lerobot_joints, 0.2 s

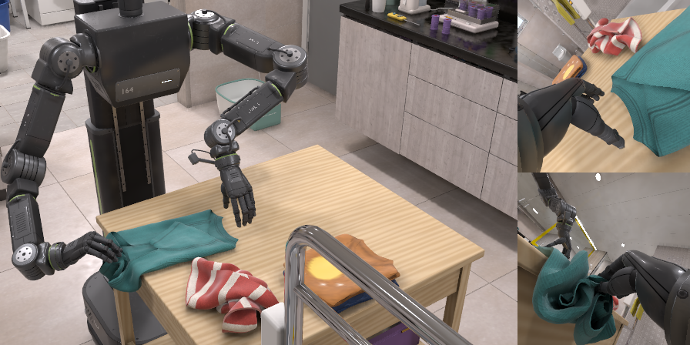R joints 6 32 -1 66 142 -74 -110, 492 -276 838, 51 76 -41, 23 34 91, 0, tips 13 36 105, 21 43 106, 4 45 106, -10 38 102, -23 40 91. L joints 82 25 -107 103 38 -66 89, 526 25 857, 1 0 -100, -99 13 -1, 80, tips 13 7 104, 18 -86 105, 3 -85 105, -11 -86 103, -23 -85 87. Torso joints 718. Base. Camera 1723 -670 1776, -73 47 -50, 54 84 -1
{"right_j1.pos": 5.8, "right_j2.pos": 32.1, "right_j3.pos": -0.6, "right_j4.pos": 65.6, "right_j5.pos": 142.0, "right_j6.pos": -73.8, "right_j7.pos": -110.3, "right_grip.pos": 0, "right_thumb_x.pos": 12.5, "right_thumb_y.pos": 35.5, "right_thumb_z.pos": 105.3, "right_index_x.pos": 21.3, "right_index_y.pos": 43.0, "right_index_z.pos": 105.8, "right_middle_x.pos": 3.6, "right_middle_y.pos": 44.6, "right_middle_z.pos": 106.2, "right_ring_x.pos": -10.3, "right_ring_y.pos": 38.4, "right_ring_z.pos": 102.2, "right_little_x.pos": -23.0, "right_little_y.pos": 39.7, "right_little_z.pos": 91.3, "left_j1.pos": 82.3, "left_j2.pos": 25.4, "left_j3.pos": -107.3, "left_j4.pos": 103.2, "left_j5.pos": 37.8, "left_j6.pos": -65.9, "left_j7.pos": 88.6, "left_grip.pos": 99, "left_thumb_x.pos": 12.6, "left_thumb_y.pos": 6.9, "left_thumb_z.pos": 104.4, "left_index_x.pos": 17.9, "left_index_y.pos": -85.9, "left_index_z.pos": 105.2, "left_middle_x.pos": 3.2, "left_middle_y.pos": -85.3, "left_middle_z.pos": 105.2, "left_ring_x.pos": -10.8, "left_ring_y.pos": -85.6, "left_ring_z.pos": 102.6, "left_little_x.pos": -23.3, "left_little_y.pos": -84.9, "left_little_z.pos": 87.5, "t1.pos": 718.4, "forward.pos": 0.0, "left.pos": 0.0, "turn_left.pos": 0.0}

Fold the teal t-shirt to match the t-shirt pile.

{"right_j1.pos": 5.8, "right_j2.pos": 32.1, "right_j3.pos": -0.6, "right_j4.pos": 65.5, "right_j5.pos": 142.0, "right_j6.pos": -73.9, "right_j7.pos": -110.3, "right_grip.pos": 0, "right_thumb_x.pos": 15.6, "right_thumb_y.pos": 61.6, "right_thumb_z.pos": 93.1, "right_index_x.pos": 15.9, "right_index_y.pos": 27.7, "right_index_z.pos": 99.0, "right_middle_x.pos": 3.8, "right_middle_y.pos": 36.2, "right_middle_z.pos": 102.2, "right_ring_x.pos": -10.3, "right_ring_y.pos": 38.3, "right_ring_z.pos": 102.2, "right_little_x.pos": -22.9, "right_little_y.pos": 39.7, "right_little_z.pos": 91.3, "left_j1.pos": 81.7, "left_j2.pos": 17.6, "left_j3.pos": -106.5, "left_j4.pos": 97.3, "left_j5.pos": 39.0, "left_j6.pos": -66.3, "left_j7.pos": 88.6, "left_grip.pos": 99, "left_thumb_x.pos": 12.2, "left_thumb_y.pos": 6.1, "left_thumb_z.pos": 104.0, "left_index_x.pos": 17.9, "left_index_y.pos": -85.8, "left_index_z.pos": 105.3, "left_middle_x.pos": 3.2, "left_middle_y.pos": -85.4, "left_middle_z.pos": 105.2, "left_ring_x.pos": -10.7, "left_ring_y.pos": -85.1, "left_ring_z.pos": 102.5, "left_little_x.pos": -23.9, "left_little_y.pos": -85.2, "left_little_z.pos": 87.2, "t1.pos": 718.9, "forward.pos": -0.1, "left.pos": -0.1, "turn_left.pos": 0.0}
